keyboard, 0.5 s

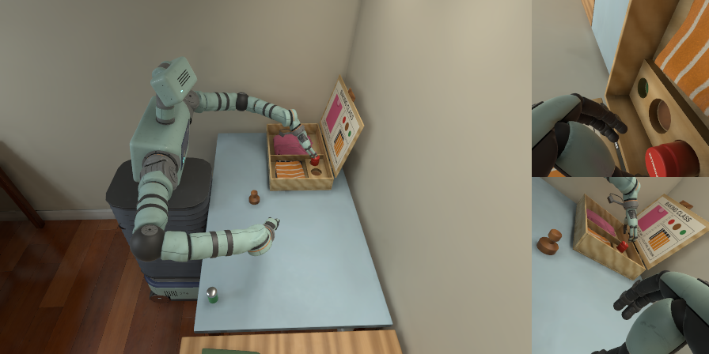R 27 889 628, 3 97 22, 48 -21 85, 48, tips 13 9 105, 18 70 105, 3 69 105. L 239 937 1140, 55 82 18, -31 0 95, 49, tips 13 -8 104, 18 -69 105, 3 -69 105. Base. Camera 1042, 1 70 72, 100 -2 0

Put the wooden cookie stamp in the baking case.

L> a67 r22 s56 j1 x1 index 0 -1 0
